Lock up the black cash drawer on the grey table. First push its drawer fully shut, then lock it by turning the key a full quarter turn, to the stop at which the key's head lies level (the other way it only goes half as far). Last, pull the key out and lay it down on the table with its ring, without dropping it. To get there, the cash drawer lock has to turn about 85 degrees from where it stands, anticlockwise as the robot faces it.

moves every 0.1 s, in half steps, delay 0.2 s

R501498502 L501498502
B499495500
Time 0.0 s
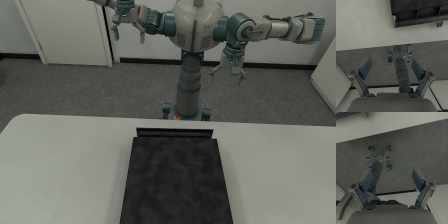C545 R462598451500600499401500517096e411565509 L555620408500600500402500518096e628578439

B496482500
B492467500
B489456501
B489454501
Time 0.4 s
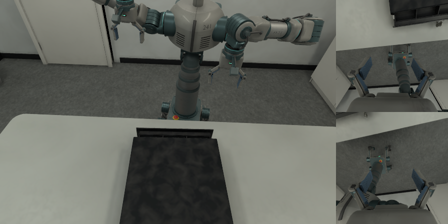C545 R459598453498600500401498517096e404565512 L551621409498600501402498518096e621578441

B491461500
B494478500
hold
hold
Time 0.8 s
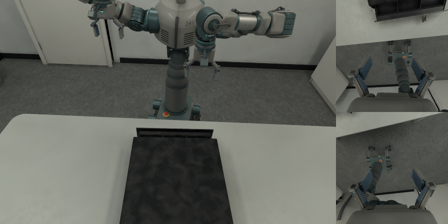C545 R436599462501600499401502517096e388565519 L529619418501600500402501518096e605578448

R536488496
hold
hold
hold
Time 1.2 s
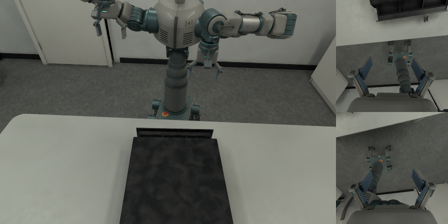C545 R445598460499600499401499517096e391564517 L537620416499600501402499518096e609579449

L484494506
hold
hold
hold
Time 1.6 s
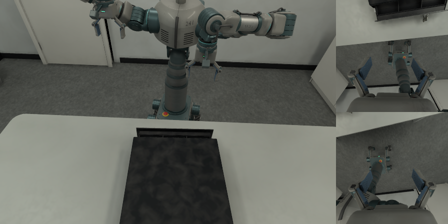C545 R440599461500600499401500517096e389565519 L533620417500600500402500518096e606578448

R521512488493498501494 B500500500
R535530470483498501483 L504498502
R546548456474498503500
R557560447469496503482
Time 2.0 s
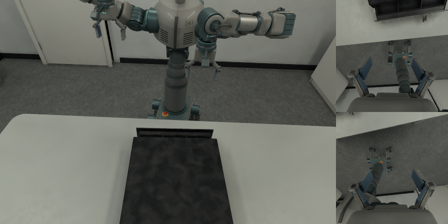C545 R444602458499600494401500516085e389565517 L533620417500600500402500518096e607578448

R563566444466494503500e519496460
R563568444464494501485e523494459
R563570444464496501500
R561572446463496503486
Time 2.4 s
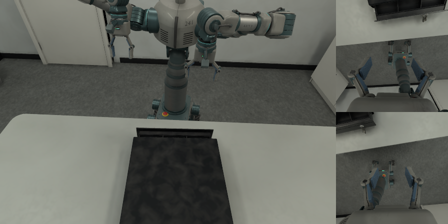C545 R456617445497595470401501513060e393564509 L533620417500600500402500518096e606578448

R560572447463494503500
R558572451464494501487
R557576452466494503500
R556578455466494503500
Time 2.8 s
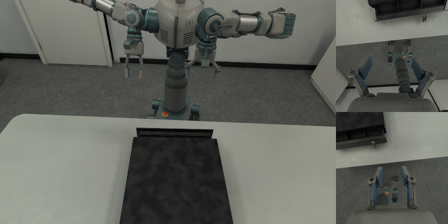C545 R469633433496585447400501509038e401565495 L533620417500600500402500518096e606578448

R555580456464494501500e561544414
R552584459464494501500e566562413
R550586463463494503500e561584414
R547584468464494501500
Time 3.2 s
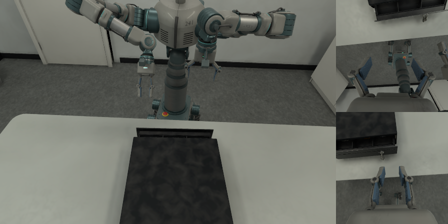C545 R480651422497569427400501505036e414574477 L533620417500600500402500518096e606578448

R539570478470496502500
R527552485477496501500
R513528494487498500500
R503508500
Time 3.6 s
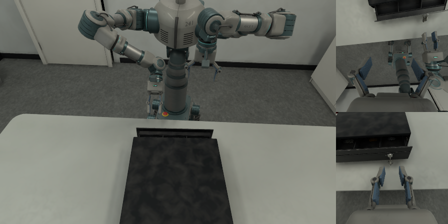C545 R489667416498552415400500502036e425592464 L533620417500600500402500518096e606578448

hold
hold
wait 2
R497494503
hold
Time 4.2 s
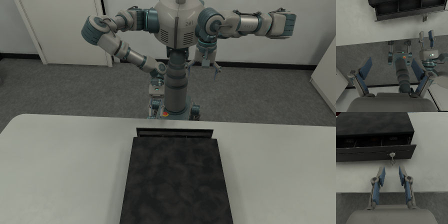C545 R489668416499550414400500502036e426593463 L533620417500600500402500518096e607578448

hold
hold
R498506486
R497514466
R499518449499498498500
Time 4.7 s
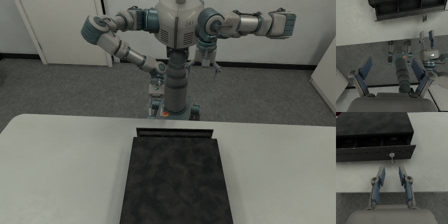C545 R489668416499550414400500502036e426594463 L533620417500600500402500518096e607578448

R498516442
R497508450
R499500464
R500496472
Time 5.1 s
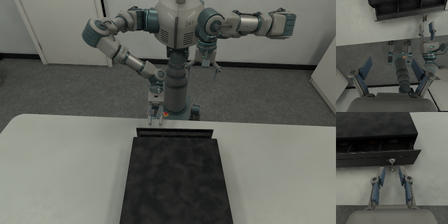C545 R489672404499550413400500501036e427597462 L533620417500600500402500518096e607578448

R498496470
R499498464e512502495
R499498459e516500494
R498496457e512504495
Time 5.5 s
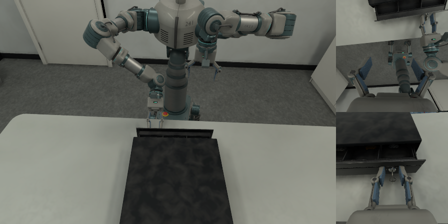C545 R489672397499550413400500501036e428597461 L533620417500600500402500518096e607578448

R498496457
R497496463
R497496471
R497496484
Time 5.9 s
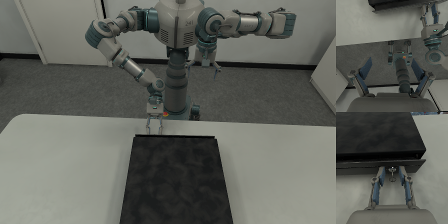C545 R489672388500550414400500501036e430597460 L533620417500600500402500518096e607578448

hold
hold
hold
R498498501
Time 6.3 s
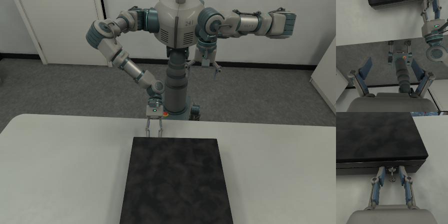C545 R489672386500550414400500501036e430598460 L533620418500600500402500518096e607578448

R498498510
R499496508
hold
R500496506
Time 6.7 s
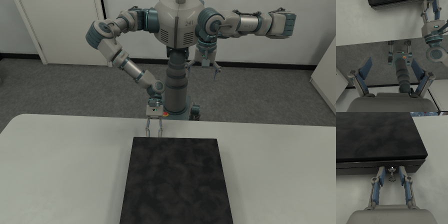C545 R488672386499550413400500501036e430598460 L533620417500600500402500518096e607578448

hold
R500498503500500500485
hold
R498498501500502503500
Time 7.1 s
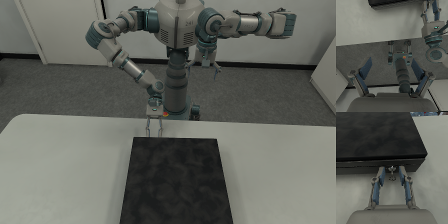C545 R489672387499550413400500501036e430598460 L533620417500600500402500518096e607578448

R498496501500502503475
R500496503500500500500
hold
hold
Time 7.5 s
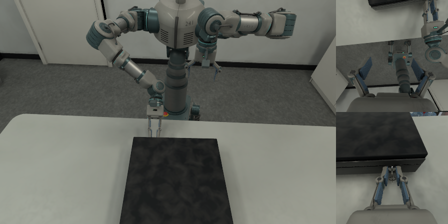C545 R489672387498550413400499502005e431597460 L533620417500600500402500518096e607578448

R500498503500500503500
R501498504500500516500
R503498503500500528500
R504498502500500534500
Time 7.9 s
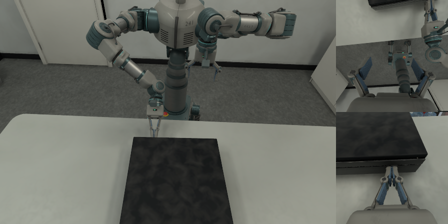C545 R489672387497550413400497501001e433597460 L533620417500600500402500518096e607578449

R504498502501500536500
R504498502501500536500
R503498503501498536500
R503498503501498536500
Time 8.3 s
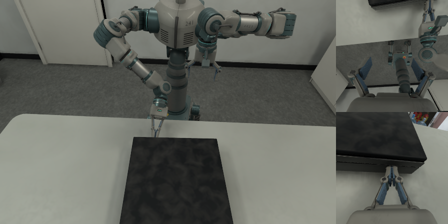C545 R490672387484548414404471502001e444594458 L533620417500600500402500518096e607578448

R504498502501498536500
R504498502501498536500e543510495
R504498502500498534500e527520495
R503500503500496534500
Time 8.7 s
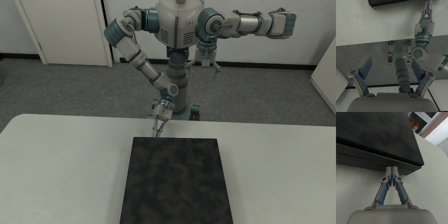C545 R490673387472543414415447501001e454594456 L533620417500600500402500518096e606578448

R503500503501496536500e527526495
R504500502503498534500e517530496
R503500503503498534500e512536495
R503500503503496534500e510534497
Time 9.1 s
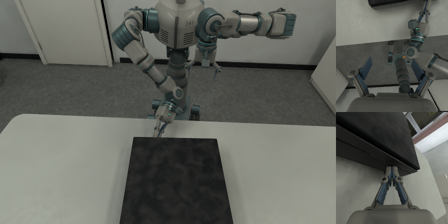C545 R491673387463535414433426499001e460599456 L533620417500600500402500518096e606578448

R503500503504496533500e510534497
R503500503506496535500e512532498
R503500503506496535500
R503502503506496535500e518524500
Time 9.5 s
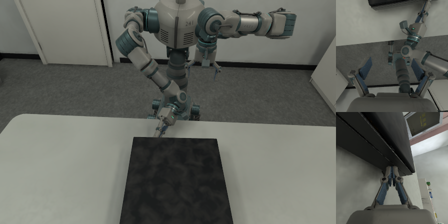C545 R492674387456527414454411496001e462605455 L533620417500600500402500518096e606578448

R503502503507496533500e510528499
R501502502507496533500
R501502502509494532500e513524500
R501502502510494533500e503524500
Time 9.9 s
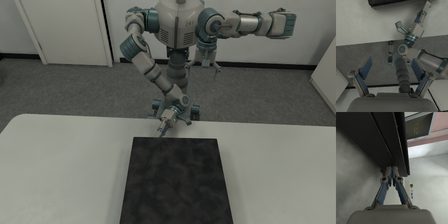C545 R492675387451518415479403491001e466609455 L533620417500600500402500518096e606578448

R500502503511496532500
R500502503513496531500
R500502503515496530500
R500502503510498518500
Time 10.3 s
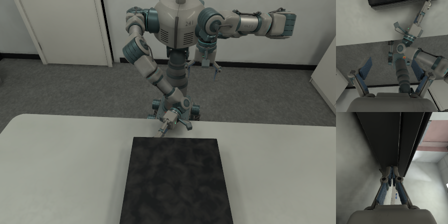C545 R492675387450511414504401485002e469612455 L533620417500600500402500518096e606578448

hold
hold
R500498503503498500500
hold
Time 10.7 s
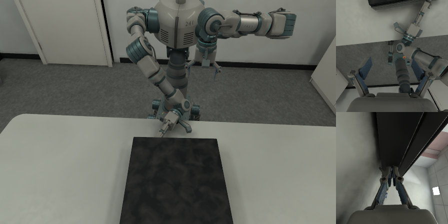C545 R492676387449509414515403481003e470612455 L533620417500600500402500518096e606578448

R500498503502500499500
R500498503498502491500
R500496503493502482500
R500496503490502479500
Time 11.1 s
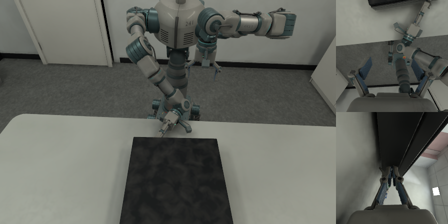C545 R492676387449509414514403482002e470612455 L533620417500600500402500518096e606578448

R498496504490502479500
R499496508494500487500
R497498515e489506499
R499498524
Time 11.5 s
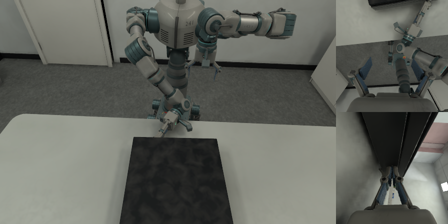C545 R492675387450509414500401489001e468612455 L533620417500600500402499518096e606578448

R499498533502502499500
R500498537
R497498531
R497496518
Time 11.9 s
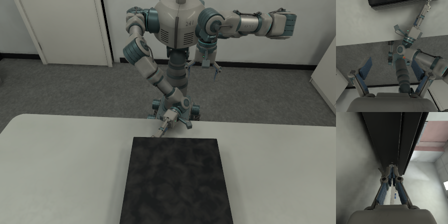C545 R492675391450509414499401490001e467612455 L533620417500600500402499518096e606578448

hold
hold
hold
R498496501501504492500
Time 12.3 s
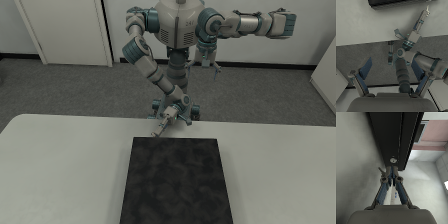C545 R492676394450510414499401489001e467612455 L533620417500600500402500518096e606578448

R497494503503506482500
R497492503504510473500
R495492504504512468500
R497494503504512465500
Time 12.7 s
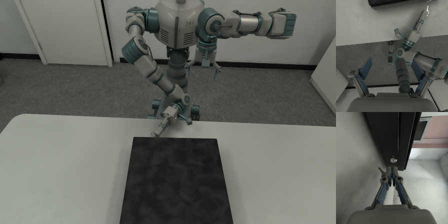C545 R492675394448516416490401488001e464611455 L533620417500600500402499518096e606578448

R497494503505512462500
R497494503505512462500e460504499
R495492504506512464500
R495494504504514465500
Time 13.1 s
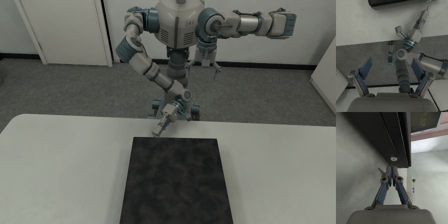C545 R492674395447533422462408487001e457610455 L533620417500600500402499518096e606578448

R497492503504514465500
R497494503504512465500
R494494502504512465500
R495498504506512464500
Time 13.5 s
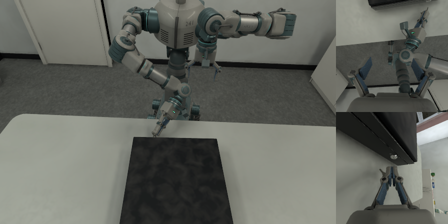C545 R491673395451550428438422488001e449609455 L533620417500600500402499518096e606578448

R495500504505512462500
R495504504503512463500
R497506503504512465500
R500506503506512464500
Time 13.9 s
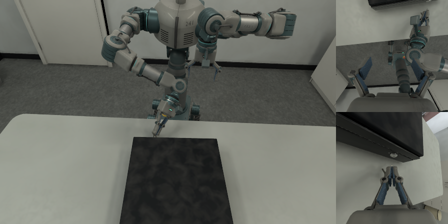C545 R491674395461565434418443493001e440611457 L533620417500600500402499518096e606578448

R500504503504512465500
R500502503504510471500
R498502504503508479500
R497506503501504489500
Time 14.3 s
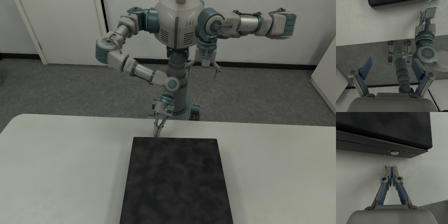C545 R491676395474575440406466499001e433614458 L533620417500600500402499518096e606578448

R500512503
R500510503
R498506501
R498502501
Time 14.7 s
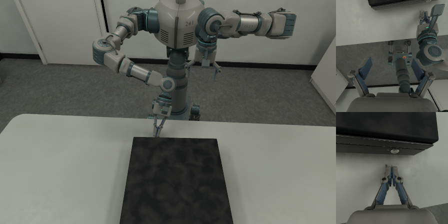C545 R491678395478578441404474501001e432616459 L533620417500600500402500518096e607578448

hold
hold
hold
R498498501500500500515
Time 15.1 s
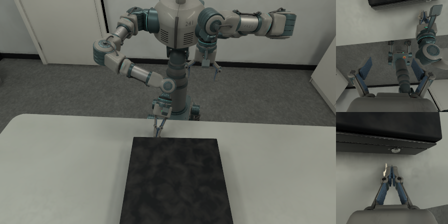C545 R491679395478578441404473501001e432616459 L533620417500600500402500518096e607578448

hold
hold
hold
R498494504500500500515
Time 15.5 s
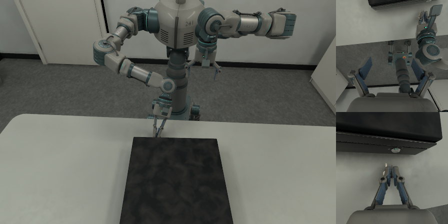C545 R491679395478578441404473501020e432616459 L533620417500600500402500518096e607578448

R501478510
R504454517500500500534
R508432525
R509416529499502498533e494466502
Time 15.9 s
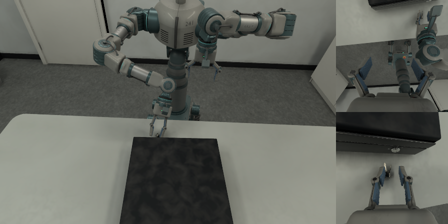C545 R491676396478578441404473501038e431613459 L533620417500600500402500518096e607578448

R511410532
R511412532
R509426529501500502500
R505444522
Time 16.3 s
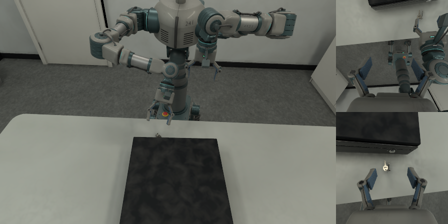C545 R494658403478578441403474502077e430604460 L533620417500600500402500518096e607578449

R503470513
hold
hold
R498496501
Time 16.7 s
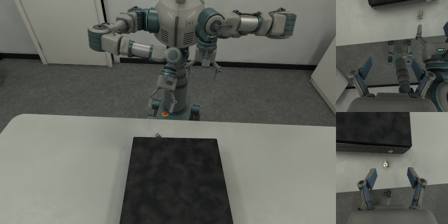C545 R495649406478578441404473502077e430600460 L533620417500600500402500518096e607578448

hold
hold
hold
hold
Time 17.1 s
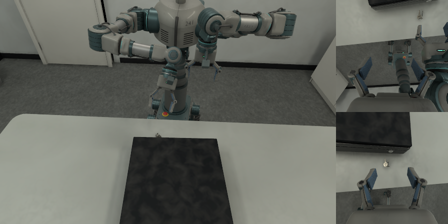C545 R495649406477578441404473502077e430600460 L533620417500600500402500518096e607578448

hold
hold
hold
hold
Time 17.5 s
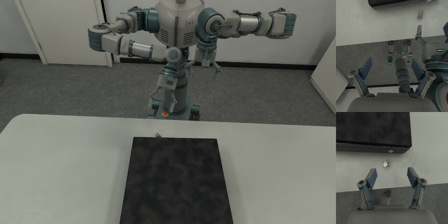C545 R495649406477578441404473502077e430600460 L533620417500600500402500518096e607578449

hold
hold
hold
hold
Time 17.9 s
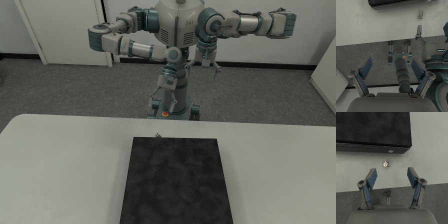C545 R495649406477578441404473502077e430600460 L533620417500600500402500518096e607578449

done
